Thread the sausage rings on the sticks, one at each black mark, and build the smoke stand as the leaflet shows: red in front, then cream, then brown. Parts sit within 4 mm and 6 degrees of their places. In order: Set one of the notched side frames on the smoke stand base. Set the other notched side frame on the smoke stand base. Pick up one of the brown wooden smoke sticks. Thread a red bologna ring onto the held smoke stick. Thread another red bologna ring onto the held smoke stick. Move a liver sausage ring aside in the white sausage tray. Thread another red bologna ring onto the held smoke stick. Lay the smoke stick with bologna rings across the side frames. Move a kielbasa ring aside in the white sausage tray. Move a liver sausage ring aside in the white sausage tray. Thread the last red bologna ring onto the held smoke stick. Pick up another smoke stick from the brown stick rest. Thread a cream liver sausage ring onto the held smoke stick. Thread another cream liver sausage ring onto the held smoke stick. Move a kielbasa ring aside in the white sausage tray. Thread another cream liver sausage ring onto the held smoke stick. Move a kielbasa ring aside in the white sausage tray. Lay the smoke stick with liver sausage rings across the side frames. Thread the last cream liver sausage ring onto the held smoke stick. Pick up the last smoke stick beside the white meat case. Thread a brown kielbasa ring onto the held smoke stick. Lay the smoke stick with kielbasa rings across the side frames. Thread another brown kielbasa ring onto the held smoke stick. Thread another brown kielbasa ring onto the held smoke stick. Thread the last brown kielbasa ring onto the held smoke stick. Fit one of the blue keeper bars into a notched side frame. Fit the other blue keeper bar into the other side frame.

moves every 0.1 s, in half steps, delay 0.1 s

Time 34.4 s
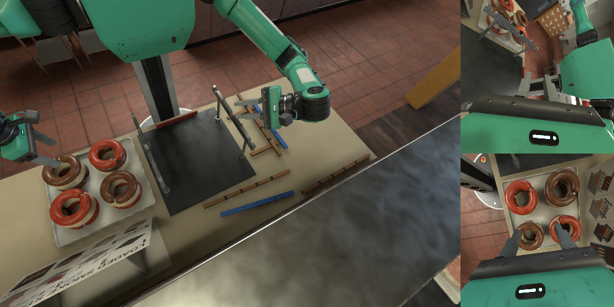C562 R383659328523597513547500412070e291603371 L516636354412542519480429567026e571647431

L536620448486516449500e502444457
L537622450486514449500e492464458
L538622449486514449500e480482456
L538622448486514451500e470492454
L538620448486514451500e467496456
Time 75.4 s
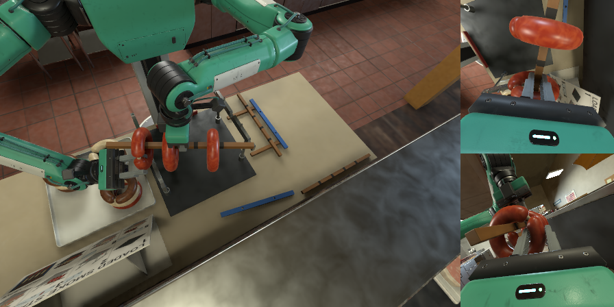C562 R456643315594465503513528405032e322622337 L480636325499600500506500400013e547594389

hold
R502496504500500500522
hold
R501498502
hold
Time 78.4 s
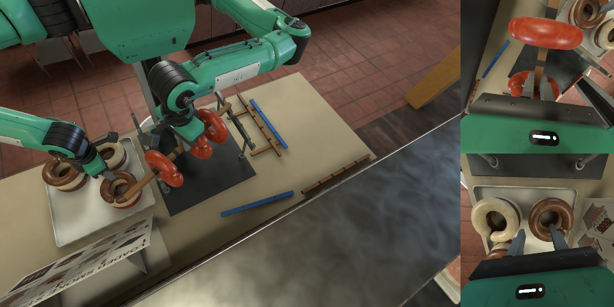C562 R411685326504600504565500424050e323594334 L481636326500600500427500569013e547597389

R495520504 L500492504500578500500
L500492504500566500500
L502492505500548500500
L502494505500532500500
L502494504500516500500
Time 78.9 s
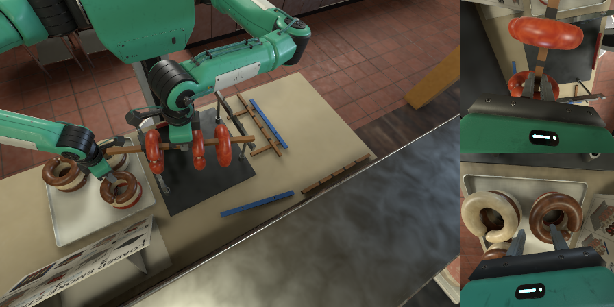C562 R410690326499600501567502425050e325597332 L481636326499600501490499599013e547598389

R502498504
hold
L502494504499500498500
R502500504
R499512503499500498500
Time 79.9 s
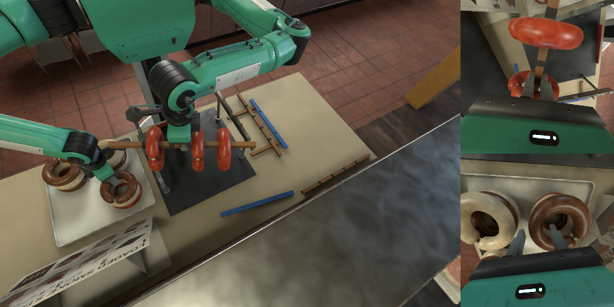C562 R410699326500600501567501425050e327601331 L481636326499600501494499600013e547598389

R499514503
hold
hold
R502496504499500498460
R502496504499500498460
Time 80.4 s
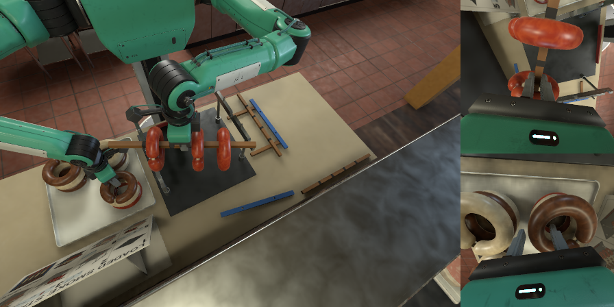C562 R410701326500600501567501425048e327602331 L481636326499600501494499600013e547598389

R501498502498500501462
R501498502
hold
hold
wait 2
R496480502500498500500
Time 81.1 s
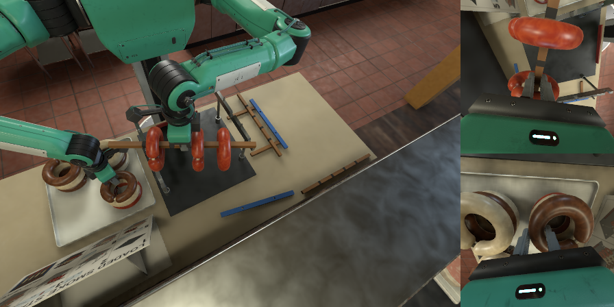C562 R410701326500600501567500425031e327602331 L481636326499600501494499600013e547598389

R489462496500494500500
R471448485499488498500
R448444473497480499500
R424456460498470501500
R410478449498464501500
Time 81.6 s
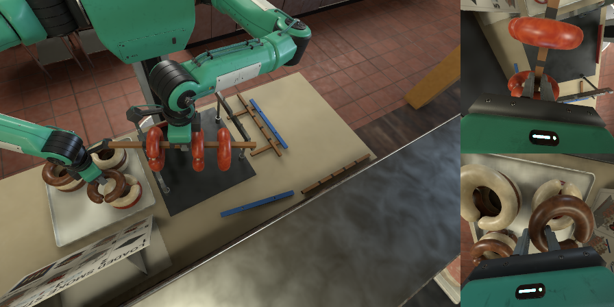C562 R401691321501600500575500434031e318599337 L481636326499600501494499600013e547598389

R407508446500464500500
R410534449498464501500
R420552455498468501500
R432560463498474501500
R453558475497482499500
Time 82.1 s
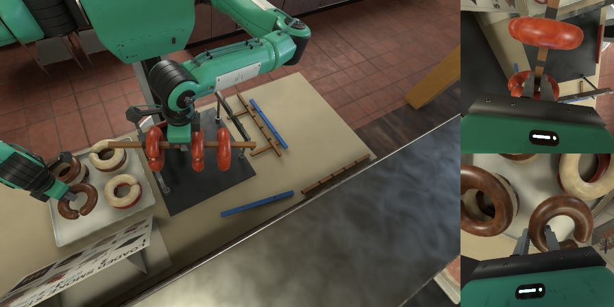C562 R377699307500600502592501462031e305602350 L481636326499600501494499600013e547598389

R474554486497488499500
R487544495
R496532500498498501500
R499514503
hold
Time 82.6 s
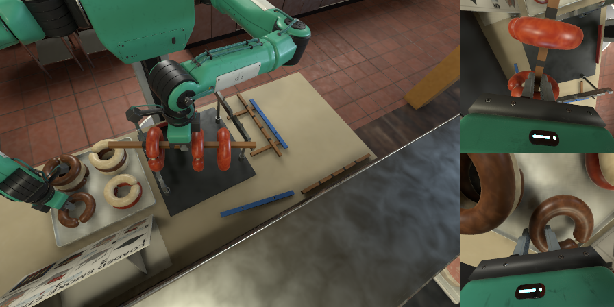C562 R372712303500600501595501469031e306605348 L481636326499600501494499600013e547598389

R502496504499500498500
hold
hold
R498506501498500501500
R496518502497500503500
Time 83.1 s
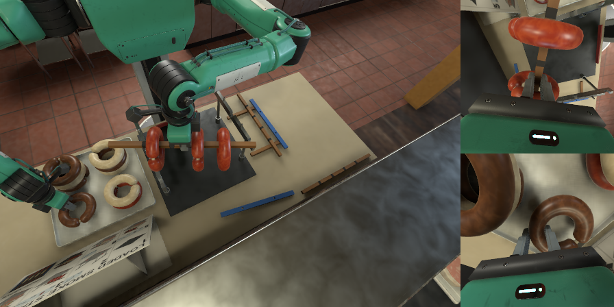C562 R372712303500600500595500469031e307605348 L481636326499600501494499600013e547598389

R496520502e511514491
R499514503e506516495
R499506503
hold
hold
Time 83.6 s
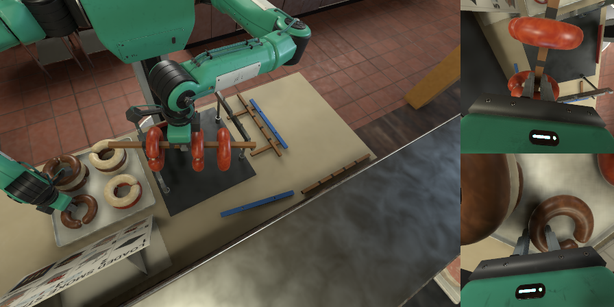C562 R371717303499600500595501469031e308608347 L481636326499600501494499600013e547598389

R502496504
R502498504500500500519
hold
hold
hold
R499494503
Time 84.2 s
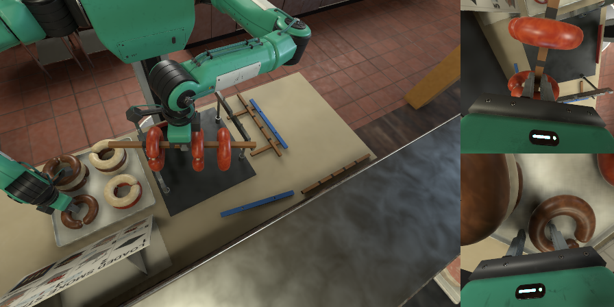C562 R371717303499600500595501469050e308608347 L481636326499600501494499600013e547598389

R502478504
R504458505
R518444511
R536438521
R564442534500498500500
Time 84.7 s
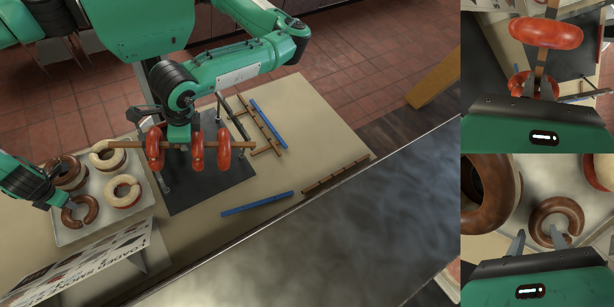C562 R374708304499600500595501469050e306606349 L481636326499600501494499600013e547598389

R586448544
R598452550502498499500e542490457
R600454551502496499500e548486452
R592470548502496499500e554494451
R576490542e553504456
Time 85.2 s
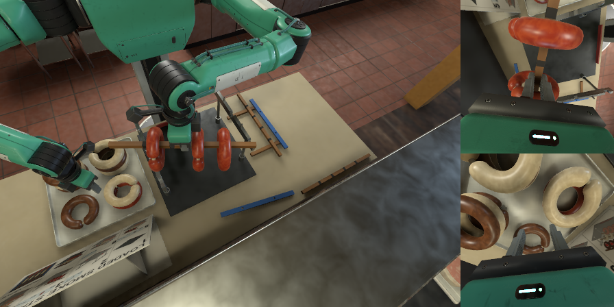C562 R400695317499600500596501472050e316604339 L481636326499600501494499600013e547598389

R548512529e544508467
R522524514e528506479
R508518507e513504490
hold
hold
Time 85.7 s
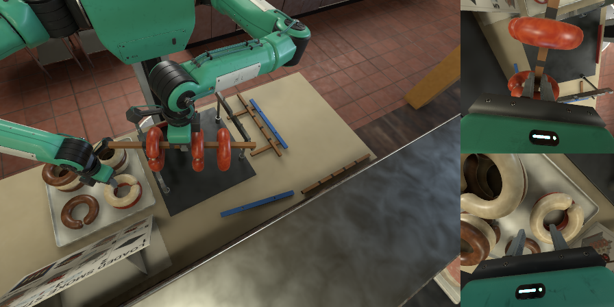C562 R407699321499600501596501472050e322605334 L481636326499600501494499600013e547598389

hold
R501498502500498500500
hold
R499508503
R499522503498500501500
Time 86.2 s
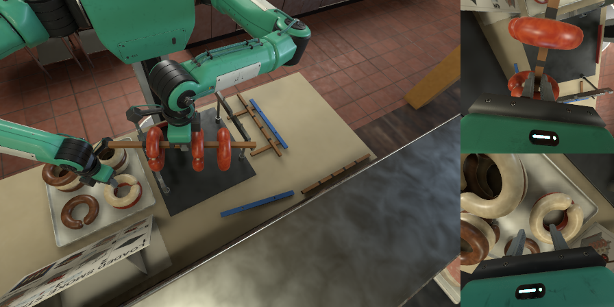C562 R407699321500600501596501473050e322605334 L481636326499600501494499600013e547598389

R499530503
R499532503
R498530501
R499526503
R502516504
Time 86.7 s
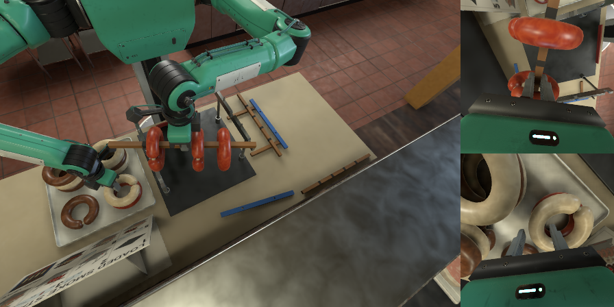C562 R406707321499600500596501473050e324608333 L481636326499600501494499600013e547598389

hold
hold
R499496503498500501460
R499496503498500501460
R501496502500500500462
